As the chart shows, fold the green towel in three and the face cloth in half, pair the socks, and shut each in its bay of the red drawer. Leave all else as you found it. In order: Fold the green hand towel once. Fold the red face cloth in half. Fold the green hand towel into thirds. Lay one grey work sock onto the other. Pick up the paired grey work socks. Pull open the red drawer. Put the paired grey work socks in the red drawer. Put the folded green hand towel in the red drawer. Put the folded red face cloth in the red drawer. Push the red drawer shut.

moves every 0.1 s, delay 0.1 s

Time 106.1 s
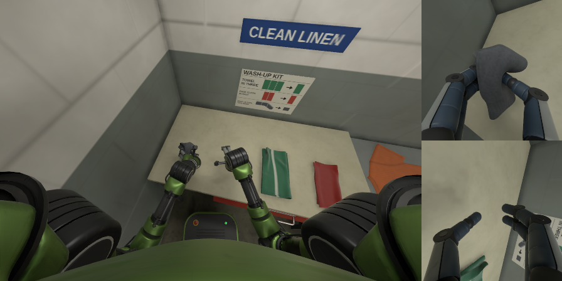C558 R519682342486565575487424563036t500473645i512526646m488526647e557657235 L464675343464552577586550507012t500521643i512491646m488493645e432654223

B495494498
B495495498
B496496499
B497497499
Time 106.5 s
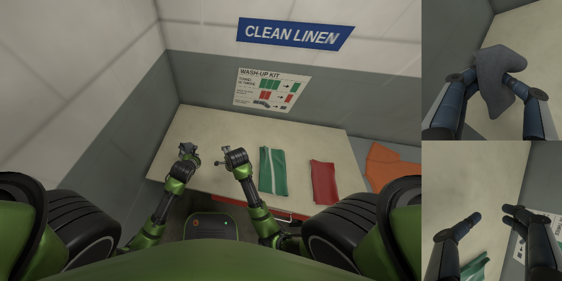C558 R519682342486565575487424563036t500473645i512526646m488526647e557657235 L464675342464552577586550506012t500521643i512491646m488493645e431654223

B498498499
hold
B499499500
B499498500
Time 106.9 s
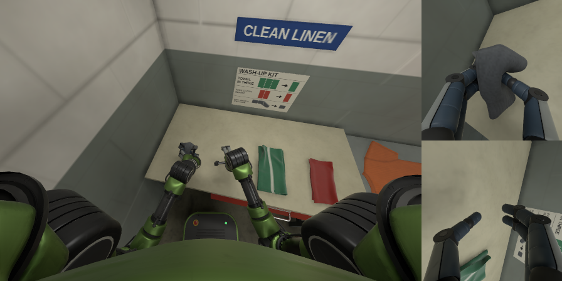C558 R519682342486565575487424563036t500473645i512526646m488526647e557657235 L464674343464552577586550507012t500521643i512491646m488493645e431654223

B498498500
B497497499
B496496498
B495494498
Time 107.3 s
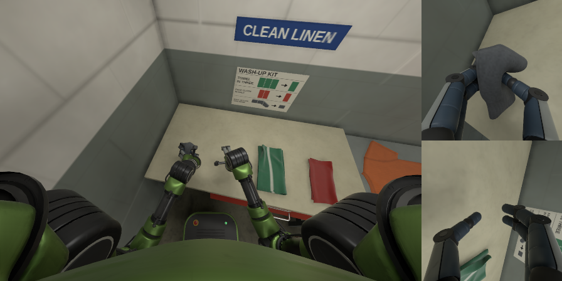C558 R519682342486565575487424563036t500473645i512526646m488526647e557657235 L464675342464553577586550506012t500521643i512491646m488493645e432654223

B494494498
B494493498
B493493498
B493493498
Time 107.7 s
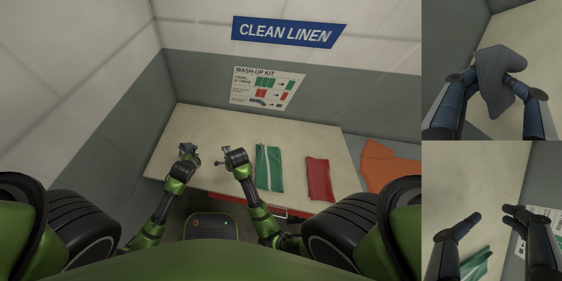C558 R519682342486565575487424563036t500473645i512526646m488526647e557657235 L464675343464552577586550507012t500521643i512491646m488493645e431654223

B493493498
B493493498
B493493498
B494493498
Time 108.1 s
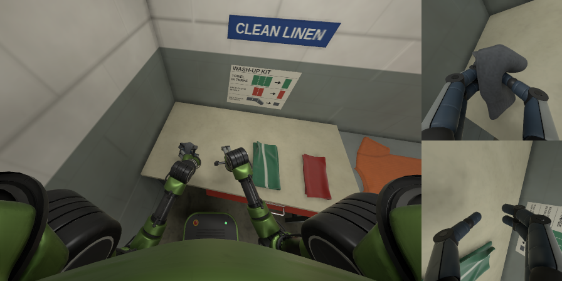C558 R519682342486565575487424563036t500473645i512526646m488526647e557657235 L464675343464552577586550507012t500521643i512491646m488493645e431654223

B495494498
B495495498
B496496499
B497497499
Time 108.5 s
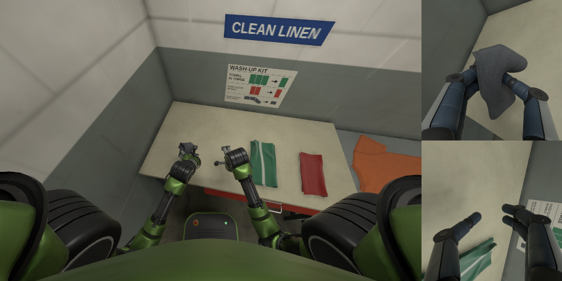C558 R519682342486565575487424563036t500473645i512526646m488526647e556657235 L464675343464552577586550507012t500521643i512491646m488493645e431654223

B498498499
hold
B499499500
B499498500
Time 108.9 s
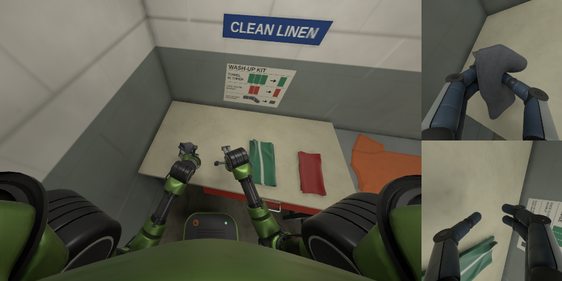C558 R519682342486565575487424563036t500473645i512526646m488526647e556657235 L464674343464552577586550507012t500521643i512491646m488493645e431654223

B498498500
B497497499
B496496498
B495494498
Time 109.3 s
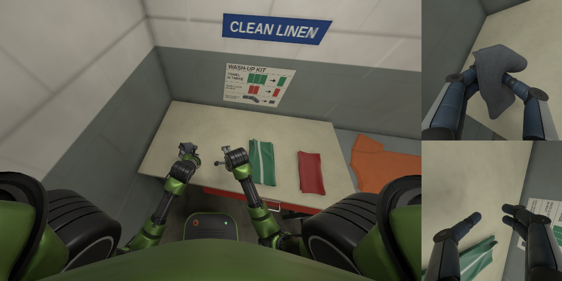C558 R519682342486565575487424563036t500473645i512526646m488526647e557657235 L464675342464553577586550506012t500521643i512491646m488493645e432654223

B494494498
B494493498
B493493498
B493493498
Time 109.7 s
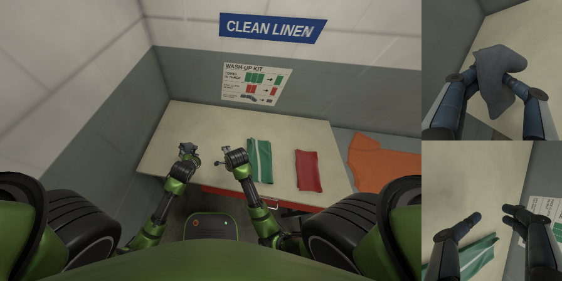C558 R519682342486565575487424563036t500473645i512526646m488526647e557657235 L464675343464552577586550507012t500521643i512491646m488493645e431654223

B493493498
B493493498
B493493498
B494493498
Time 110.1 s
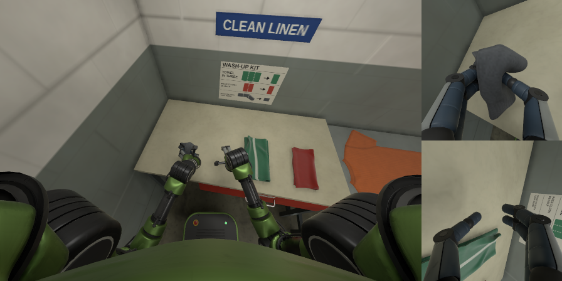C558 R519682342486565575487424563036t500473645i512526646m488526647e557657235 L464675343464552577586550507012t500521643i512491646m488493645e431654223

B495494498
B495495498
B496496499
B497496499
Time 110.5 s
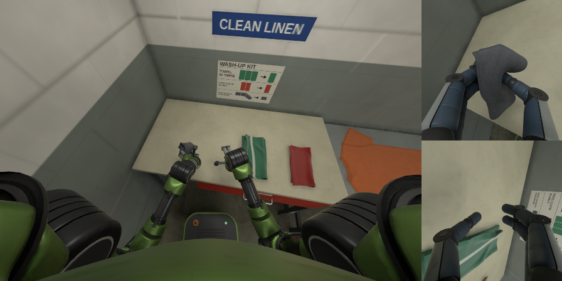C558 R519682342486565575487424563036t500473645i512526646m488526647e556657235 L464675343464552577586550507012t500521643i512491646m488493645e431654223

B498497499
hold
B499500500
B499499500
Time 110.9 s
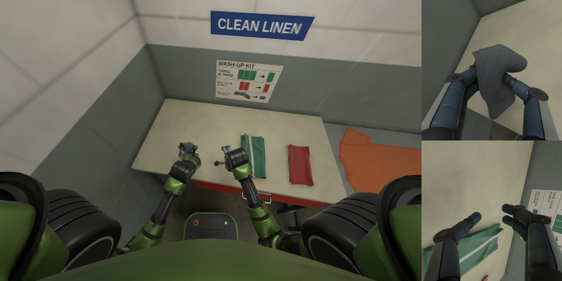C558 R519682342486565575487424563036t500473645i512526646m488526647e556657235 L464674343464552577586550507012t500521643i512491646m488493645e431654223

B498498500
B497497499
B496496498
B495495498
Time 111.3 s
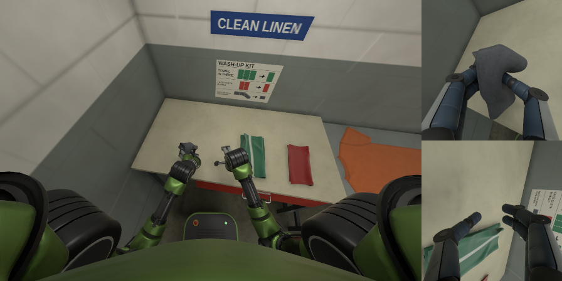C558 R519682342486565575487424563036t500473645i512526646m488526647e557657235 L464675342464552577586550507012t500521643i512491646m488493645e432654222

B494494498
B494493498
B493493498
B493493498
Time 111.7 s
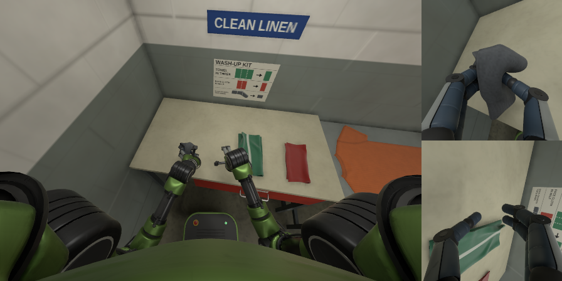C558 R519682342486565575487424563036t500473645i512526646m488526647e557657235 L464675343464552577586550507012t500521643i512491646m488493645e432654223

B493493498
B493492498
B493493498
B494493498
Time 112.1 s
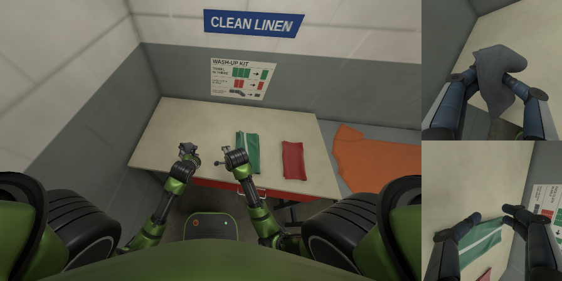C558 R519682342486565575487424563036t500473645i512526646m488526647e557657235 L464675343464552577586550507012t500521643i512491646m488493645e432654223

B495494498
B495495498
B495496499
B497496499
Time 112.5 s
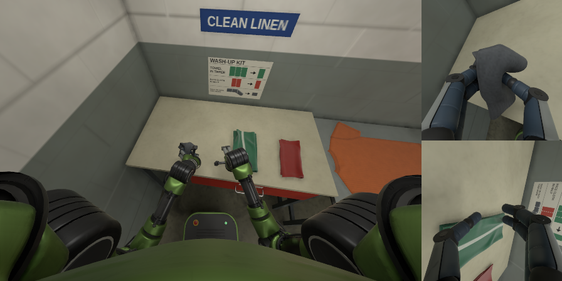C558 R519682342486565575487424563036t500473645i512526646m488526647e556657235 L464674343464552577586550507012t500521643i512491646m488493645e431654223

B498497499
hold
hold
B499499500
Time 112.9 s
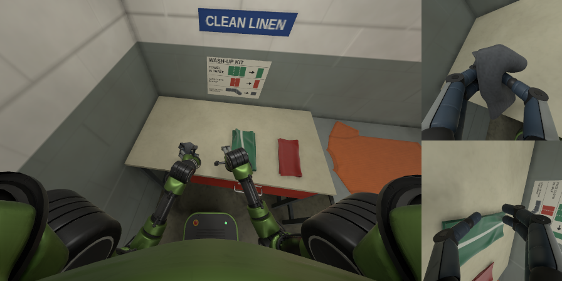C558 R519682342486565575487424563036t500473645i512526646m488526647e556657235 L464674343464552577586550507012t500521643i512491646m488493645e431654223

B498498499
B497497499
B496496499
B495495499
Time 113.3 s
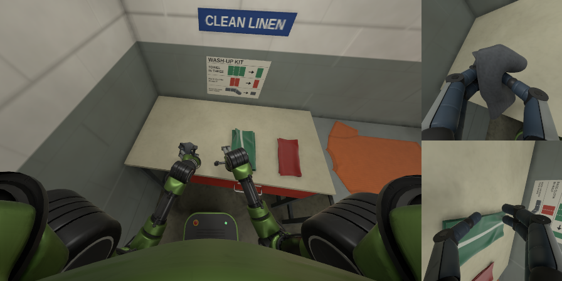C558 R519682342486565575487424563036t500473645i512526646m488526647e557657235 L464675342464552577586550507012t500521643i512491646m488493645e432654222

B494494498
B494493498
B493493498
B493493498
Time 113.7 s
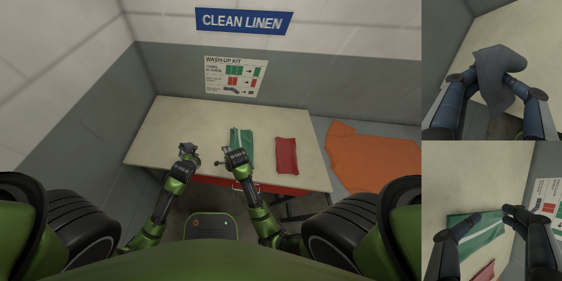C558 R519682342486565575487424563036t500473645i512526646m488526647e557657235 L464675343464552577586550507012t500521643i512491646m488493645e432654223

B493493498
B493493498
B493493497
B494493498
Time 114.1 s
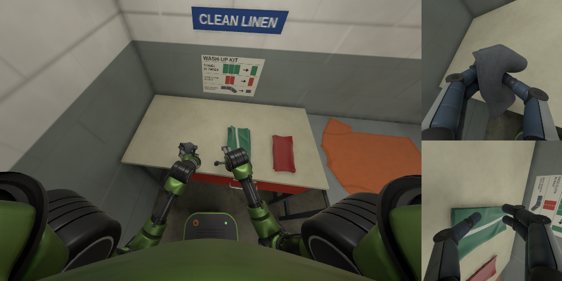C558 R519682342486565575487424563036t500473645i512526646m488526647e557657235 L464675343464552577586550507012t500521643i512491646m488493645e431654223

B495494498
B495495498
B496495499
B497496499
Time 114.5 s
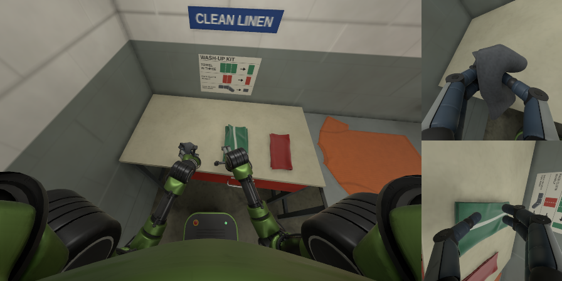C558 R519682342486565575487424563036t500473645i512526646m488526647e557657235 L464675342464552577586550507012t500521643i512491646m488493645e431654223

B498498499
hold
B499499500
hold
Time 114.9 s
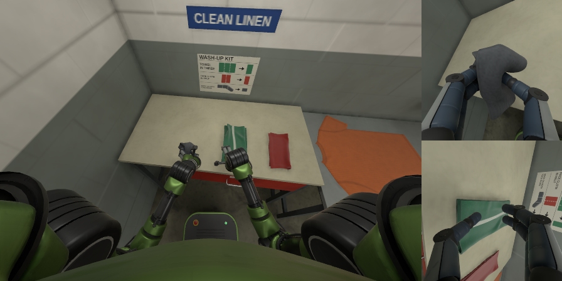C558 R519682342486565575487424563036t500473645i512526646m488526647e556657235 L464674343464552577586550507012t500521643i512491646m488493645e431654223

B498498500
B497497499
B496495498
B495495498
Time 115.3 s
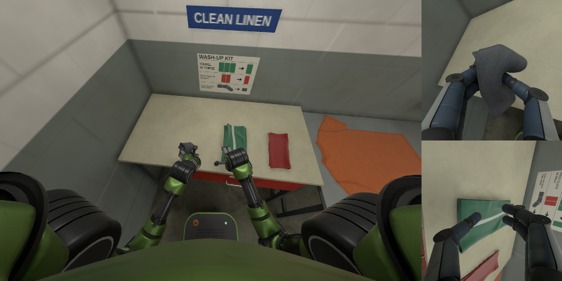C558 R519682342486565575487424563036t500473645i512526646m488526647e557657235 L464675342464553577586550507012t500521643i512491646m488493645e432654223

B494494498
B493494498
B493493498
B493493498
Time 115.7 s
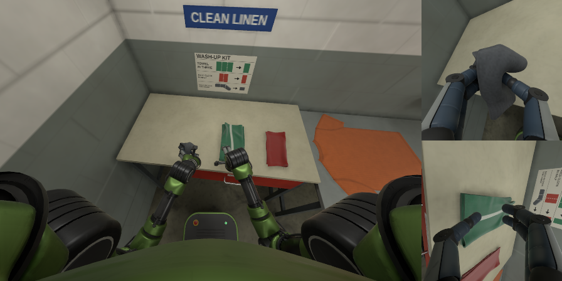C558 R519682342486565575487424563036t500473645i512526646m488526647e557657235 L464675342464552577586550507012t500521643i512491646m488493645e431654223

B493492498
B493493498
B494493498
B494493498
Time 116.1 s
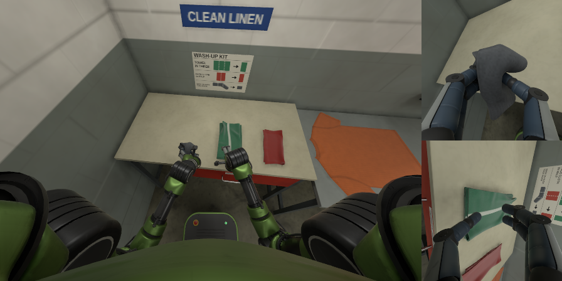C558 R519682342486565575487424563036t500473645i512526646m488526647e557657235 L464675343464552577586550507012t500521643i512491646m488493645e431654223

B494494498
B495495498
B496496499
B497496499
